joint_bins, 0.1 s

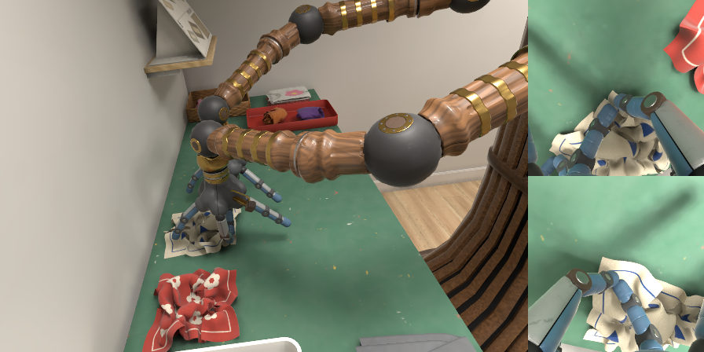R joints 17 85 -110 64 93 -70 -18, 815 -77 37, 0 -1 -100, 41 91 -1, 0, tips 0 -8 178, 153 0 150, 0 7 176, -141 0 161. L joints 20 73 -90 65 74 -83 -48, 815 88 37, -1 -1 -100, 6 100 -1, 0, tips 0 9 178, 153 0 151, 2 -10 176, -140 0 160. Torso joints 321. Base. Camera 708 800 644, 0 -85 -52, -99 7 -10

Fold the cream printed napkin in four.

128 128 128 128 128 128 128 0 128 128 128 128 128 128 128 128 128 128 128 128 128 128 128 128 128 128 128 0 128 128 128 128 128 128 128 128 128 128 128 128 128 128 128 128
